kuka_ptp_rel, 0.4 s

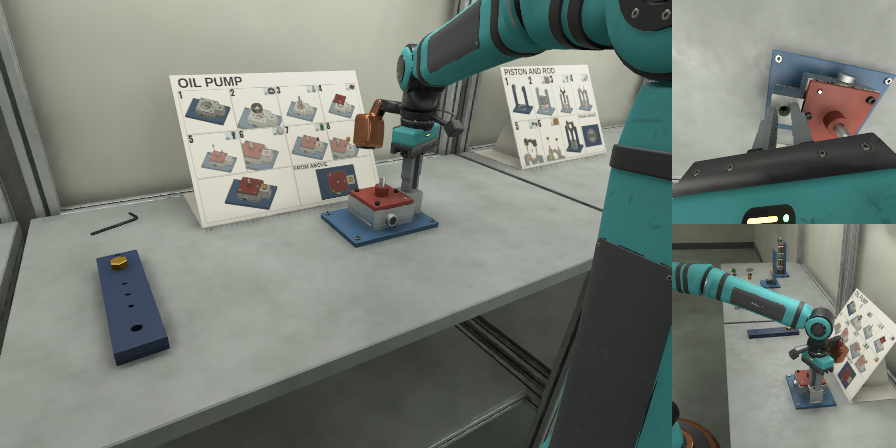R joints 41 3 103 0 74 -45, 529 -402 74, 0 0 -100, -8 100 0, 19. Camera 120 297 375, 59 -67 -45, -74 -67 3

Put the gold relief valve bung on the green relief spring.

PTP_REL {A1 -0.08, A2 -0.80, A3 -0.53, A4 0.45, A5 1.20, A6 -0.04}
GRIP(40.1)
